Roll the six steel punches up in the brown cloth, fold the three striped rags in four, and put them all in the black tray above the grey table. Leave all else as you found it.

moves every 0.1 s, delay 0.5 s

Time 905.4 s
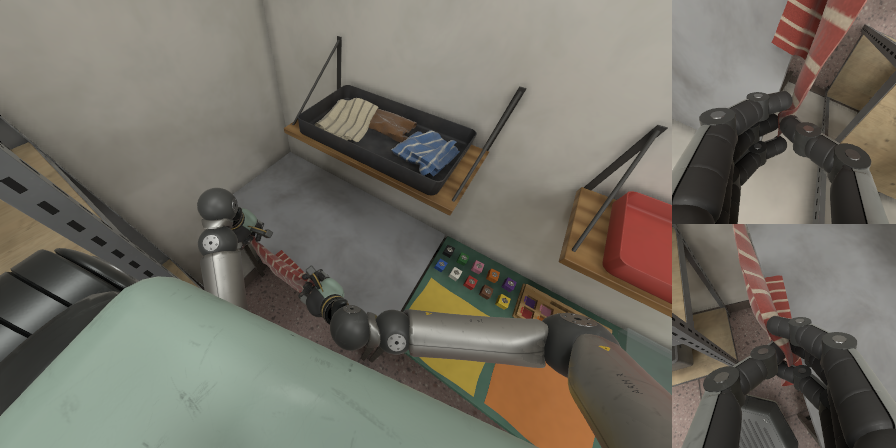C555 R482661311459567562578490562000t500496645i523496644m500510650r477496644e593609264 L433658347496596528463525411000t500506643i523497644m500489647r477497644e454638250 E523554

hold
R501499499
hold
hold
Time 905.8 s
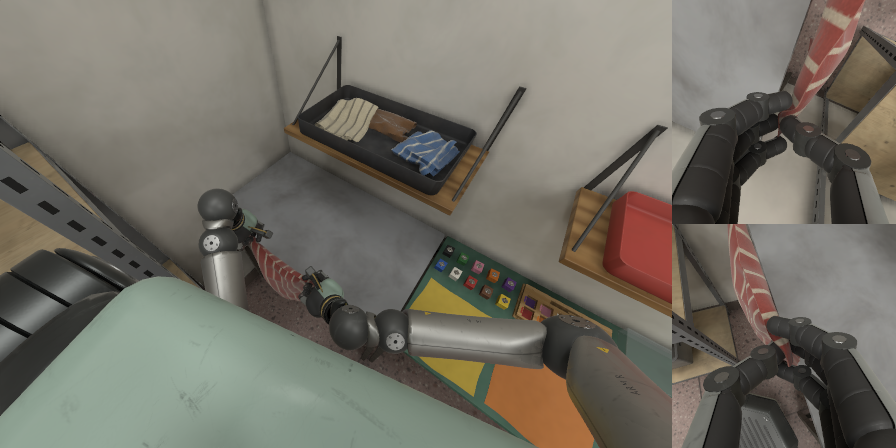C555 R482660311459567562578489562000t500496645i523496644m500510650r477496644e593610264 L434657347497596528463525411000t500506643i523497644m500489647r477497644e454638251 E523554

hold
hold
hold
hold
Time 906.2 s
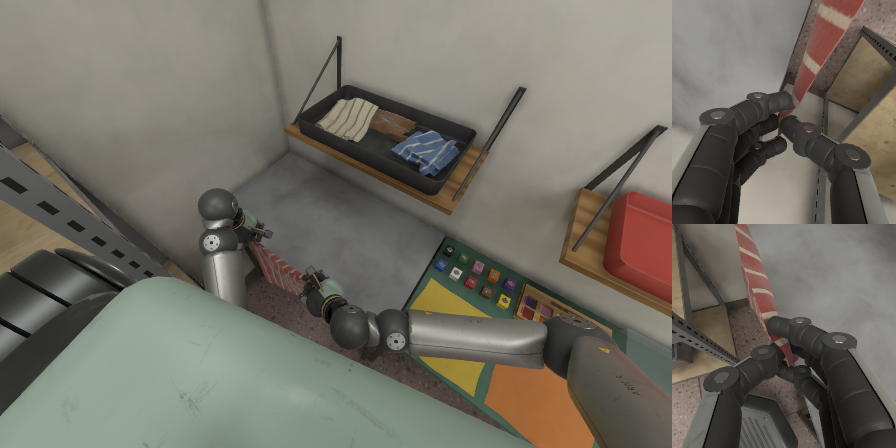C555 R482660311459567562578489562000t500496645i523496644m500510650r477496644e594610264 L434658347497596528463525411000t500506643i523497644m500489647r477497644e454638251 E523554

hold
hold
hold
hold
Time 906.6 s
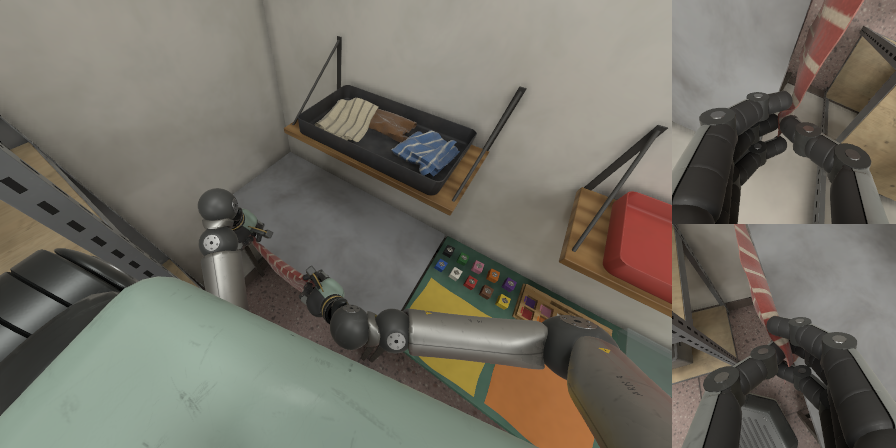C555 R482660311459567562578489562000t500496645i523496644m500510650r477496644e594610264 L434658347497596528463525411000t500506643i523497644m500489647r477497644e454638251 E523554

hold
hold
hold
hold
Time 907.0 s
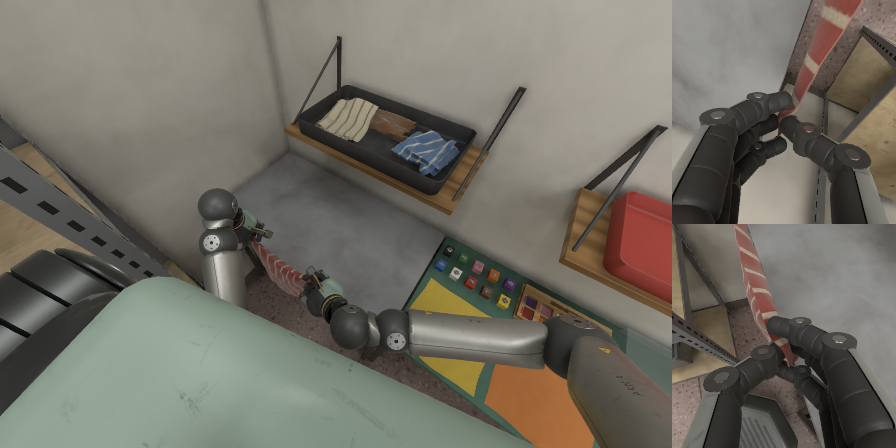C555 R482660311459567562578489562000t500496645i523496644m500510650r477496644e594610264 L434658347497596528463525411000t500506643i523497644m500489647r477497644e454638251 E523554

hold
hold
hold
hold
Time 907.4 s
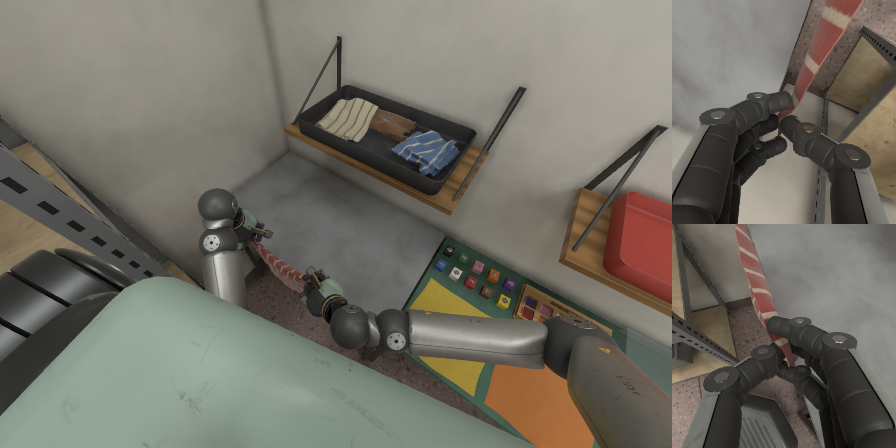C555 R482660311459567562578489562000t500496645i523496644m500510650r477496644e594610264 L434658347497596528463525411000t500506643i523497644m500489647r477497644e454638251 E523554

hold
hold
hold
hold
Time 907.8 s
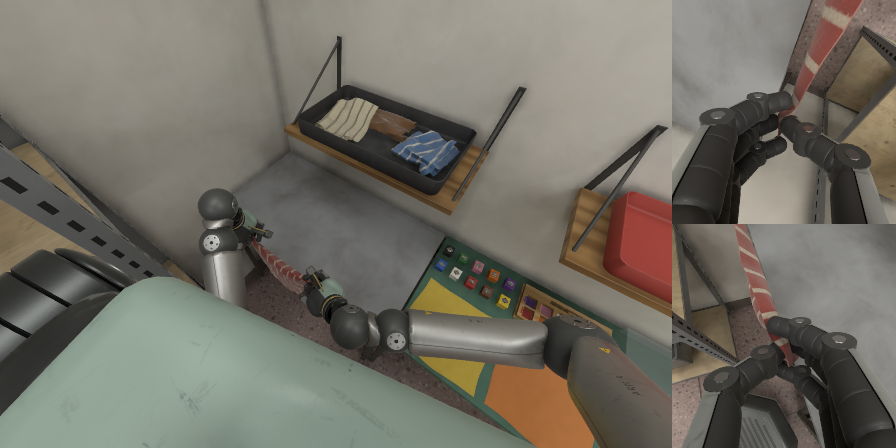C555 R482660311459567562578489562000t500496645i523496644m500510650r477496644e594610264 L434658347497596528463525411000t500506643i523497644m500489647r477497644e454638251 E523554

hold
hold
hold
hold
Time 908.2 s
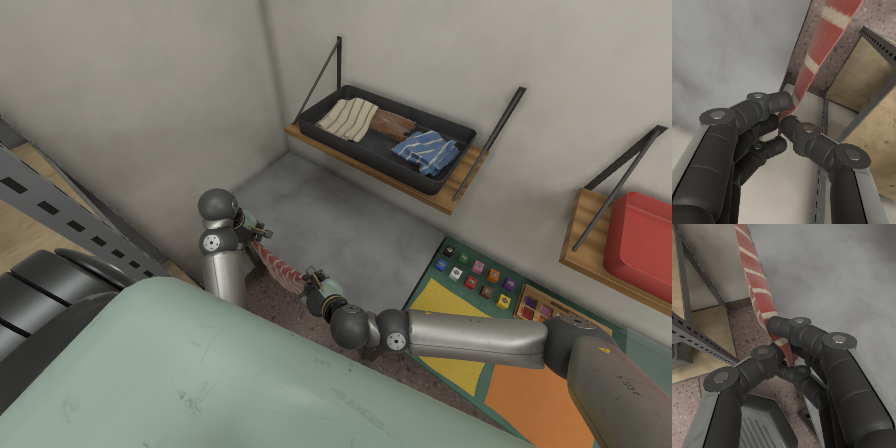C555 R482660311459567562578489562000t500496645i523496644m500510650r477496644e594610264 L434658347497596528463525411000t500506643i523497644m500489647r477497644e454638251 E523554

hold
hold
hold
hold
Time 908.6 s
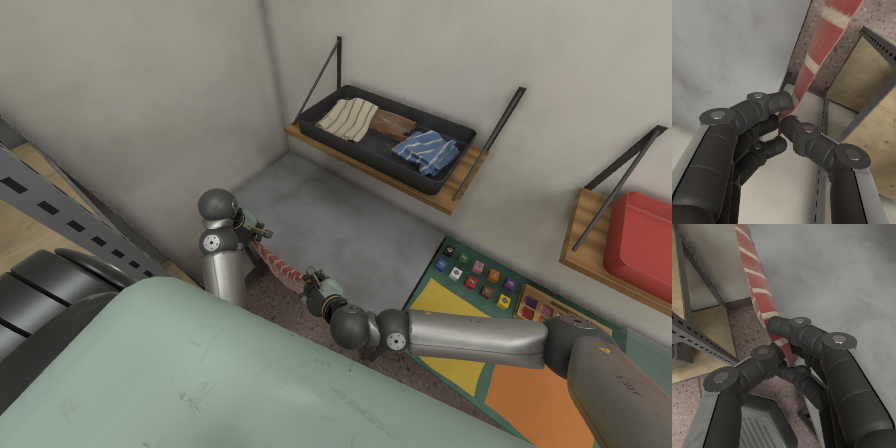C555 R482660311459567562578489562000t500496645i523496644m500510650r477496644e594610264 L434658347497596528463525411000t500506643i523497644m500489647r477497644e454638251 E523554

hold
hold
hold
R507501508501500499500 L507501508500500499500
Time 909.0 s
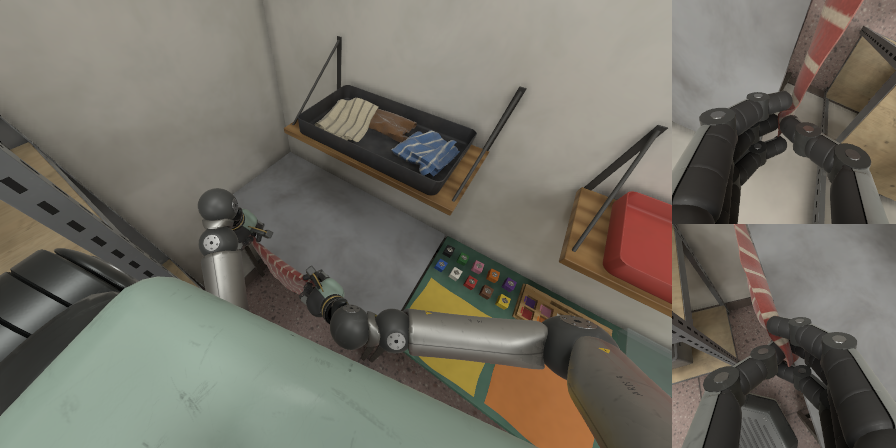C555 R482660311459567562578489562000t500496645i523496644m500510650r477496644e594610264 L434658347497596528463525411000t500506643i523497644m500489647r477497644e454638251 E523554

R514503517501501498500e506496500 L514503517501501498500
R517504521501502497500e506495501 L516504521501501497500
R516504520501502497500e505496501 L516504521501500497500
R517504520501502497500e505496500 L516503520501500498500
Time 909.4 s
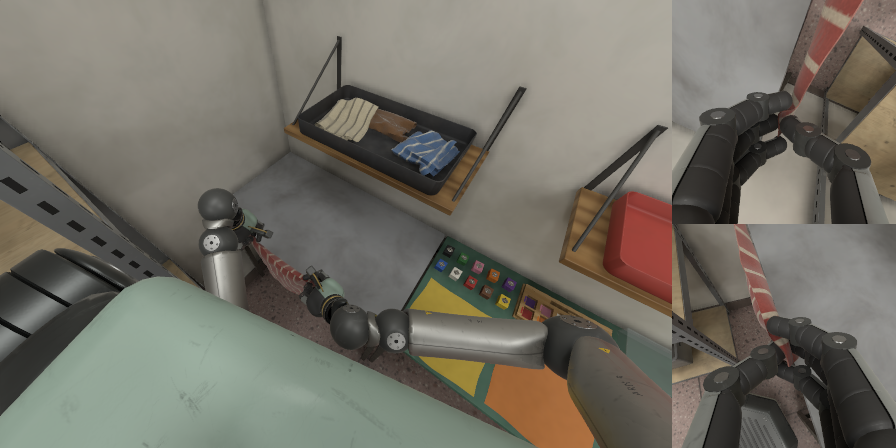C555 R482660311459567562578489562000t500496645i523496644m500510650r477496644e594610264 L434658347497596528463525411000t500506643i523497644m500489647r477497644e454638251 E523554

R516504520501501497500e505496500 L516503519502501498500
R516503520501501498500e505496501 L516503519
R516503519502501498500 L516503521501500498500
R516503520 L516503521
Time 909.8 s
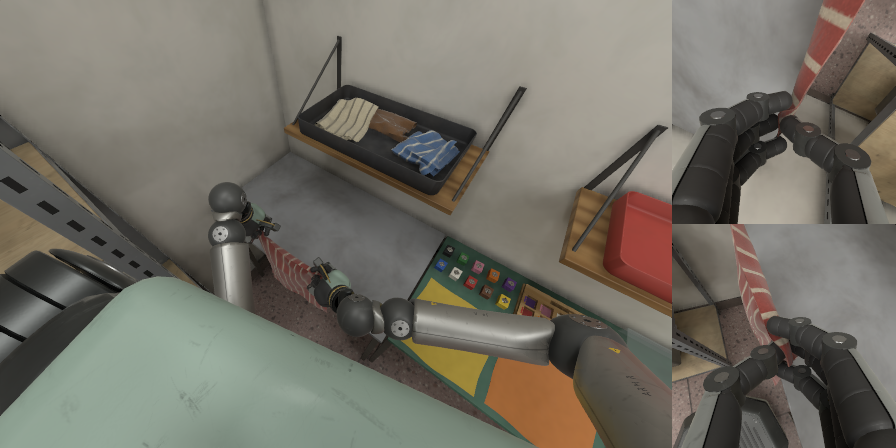C555 R488662320463568564579485560000t500496645i523496644m500510650r477496644e596608264 L440659356500596529463527411000t500506643i523497644m500489647r477497644e454639257 E523554

R516503521501501499500 L517503520501500498500
R517504520501501498500e503494502 L516503520
R516503519501501498500e503493504 L515502519500501498500
R515503518501501499500e503495503 L514502518
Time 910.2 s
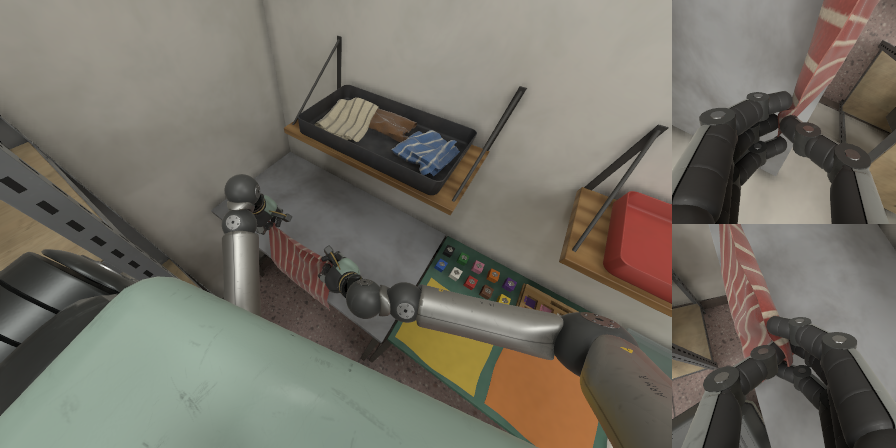C555 R495664329467568566579481559000t500496645i523496644m500510650r477496644e598606265 L447661365503595530464529412000t500506643i523497644m500489647r477497644e453638264 E523554

R514503517e502496502 L514503517501500499500
R514503516501501499500e502496502 L513503516502500499500
R513503516e501497502 L513503516
R512504515501500499500e500497502 L512503515501500498500
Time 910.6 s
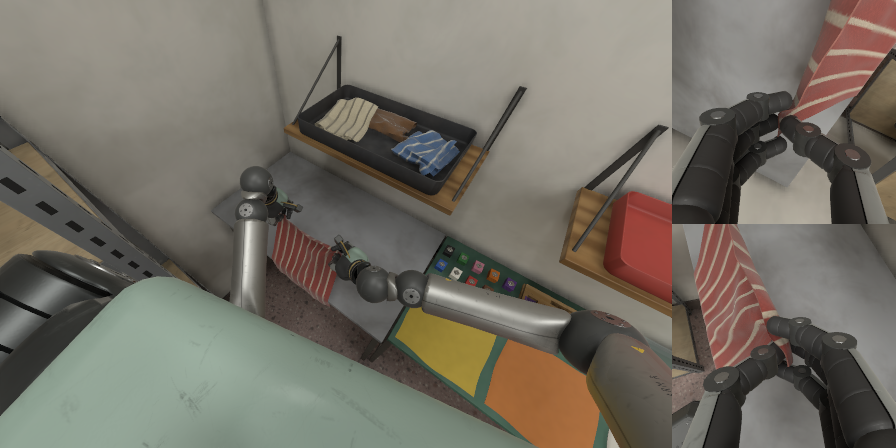C555 R502666339470567567579479557000t500496645i523496644m500510650r477496644e600604265 L454663375505595530464530412000t500506643i523497644m500489647r477497644e453637272 E523554

R512503514e500497503 L511502514
R507502508 L508501509
R503500502501501500500
R500498499
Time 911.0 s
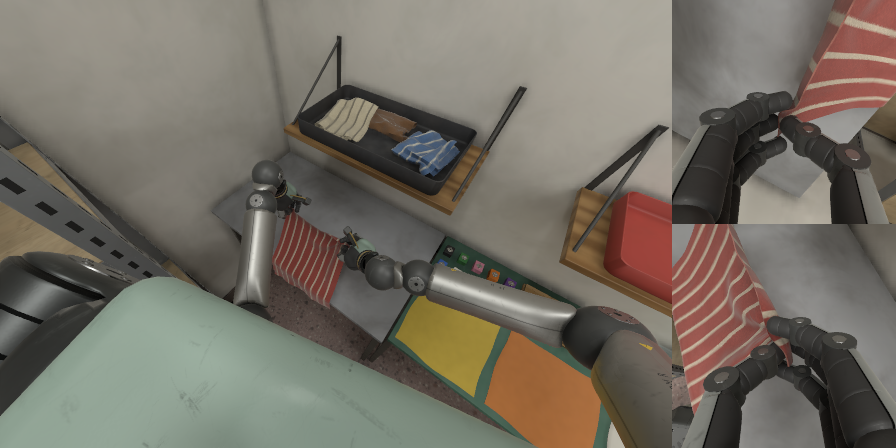C555 R508668347471567568580477556000t500496645i523496644m500510650r477496644e600602266 L460665383507595532464532412000t500506643i523497644m500489647r477497644e452636278 E523554

hold
hold
hold
hold
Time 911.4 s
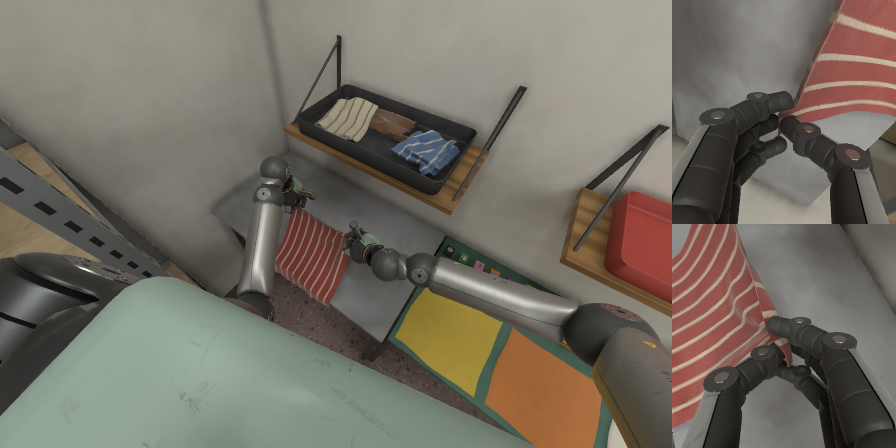C555 R512669351472567569580476556000t500496645i523496644m500510650r477496644e600601266 L463666387508594532465533412000t500506643i523497644m500489647r477497644e453635281 E523554

L501499499
hold
hold
hold
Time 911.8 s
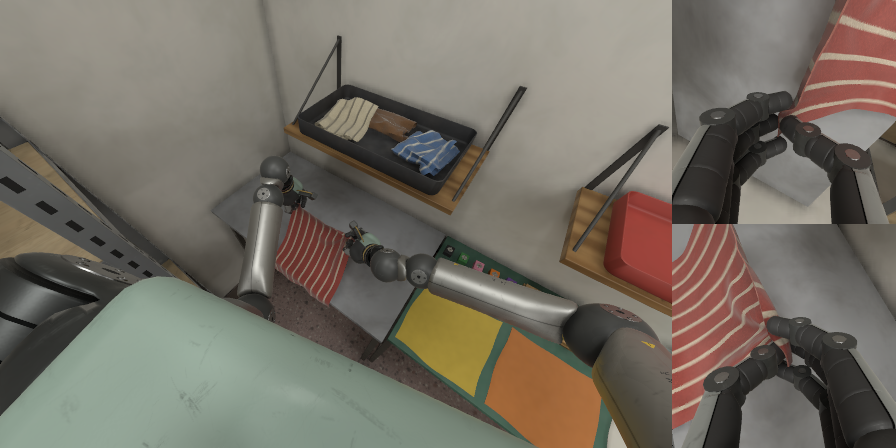C555 R511669351472566569580476555000t500496645i523496644m500510650r477496644e601601266 L463666387508594532465533412000t500506643i523497644m500489647r477497644e453635281 E523554

hold
hold
hold
hold
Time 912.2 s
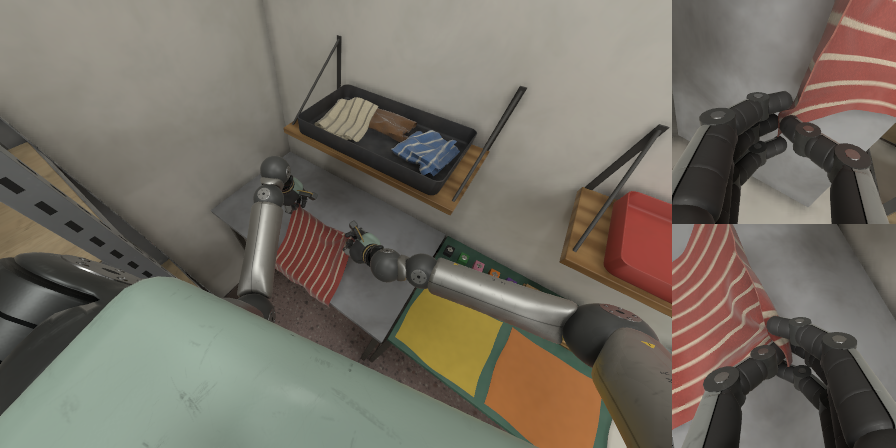C555 R511669351472566569580476555000t500496645i523496644m500510650r477496644e600601266 L463666387508594532465533412000t500506643i523497644m500489647r477497644e453635281 E523554

hold
hold
hold
hold
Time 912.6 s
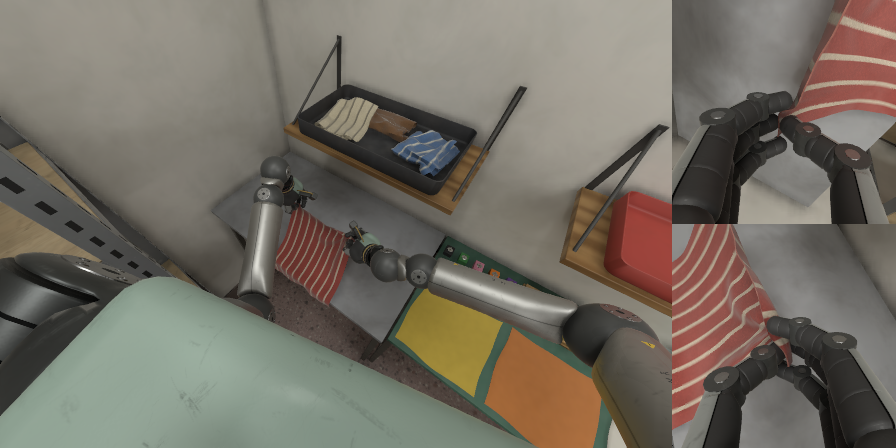C555 R511669351472566569580476555000t500496645i523496644m500510650r477496644e600601266 L463666387508594532465533412000t500506643i523497644m500489647r477497644e453635281 E523554

hold
hold
R506500504 L505500505501500500500
R511500508 L509500511502501499500
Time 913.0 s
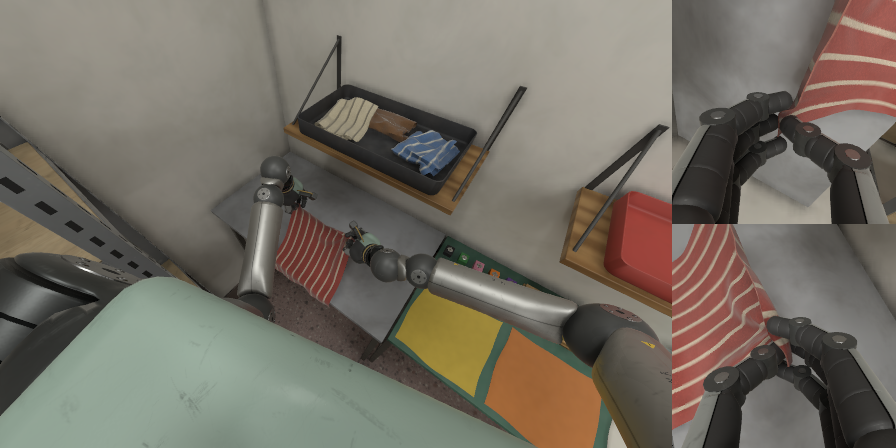C555 R511669351472566569580476555000t500496645i523496644m500510650r477496644e600601266 L463666387508594532465533412000t500506643i523497644m500489647r477497644e453635281 E523554

R513500510500501500500 L511500513502501499500
R513499510 L511501513
R513499510501502500500e502496501 L510500513502500499500
R512499509e502496502 L508500512502501499500
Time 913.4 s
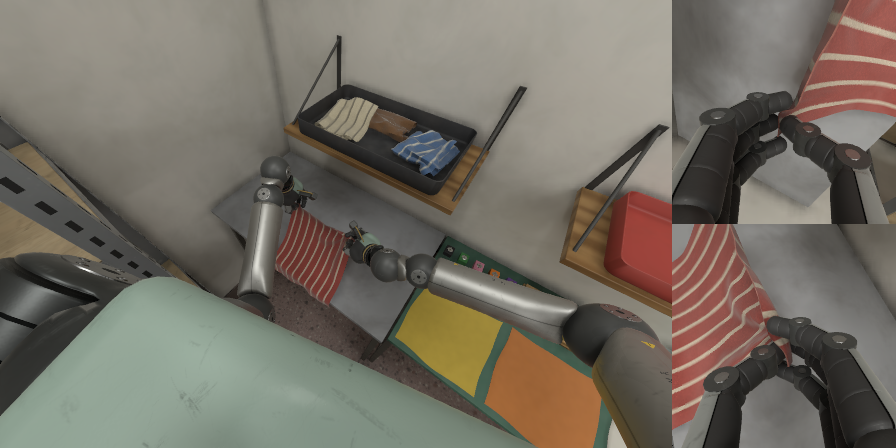C555 R512669352472566569580476555000t500496645i523496644m500510650r477496644e601601266 L464666388508594533465533413000t500506643i523497644m500489647r477497644e453635282 E523554

R507499504e501498501 L506499507502501500500
Re500499500 L502499501501500500500
hold
hold
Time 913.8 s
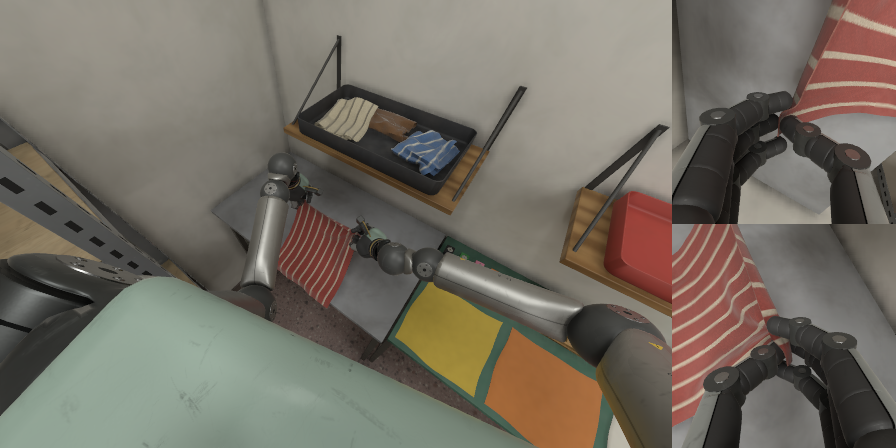C555 R518669357473566570581476554000t500496645i523496644m500510650r477496644e602600266 L469667394510593535464536414000t500506643i523497644m500489647r477497644e454633286 E523554

hold
hold
hold
R500499499
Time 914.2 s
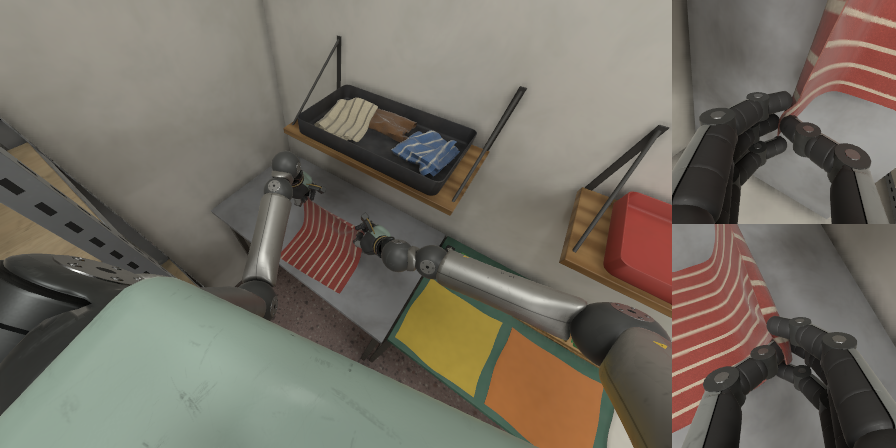C555 R520669358474566570581476553000t500496645i523496644m500510650r477496644e602600266 L470667396510593536464537415000t500506642i523497644m500489647r477497644e454633288 E523554

hold
hold
hold
hold
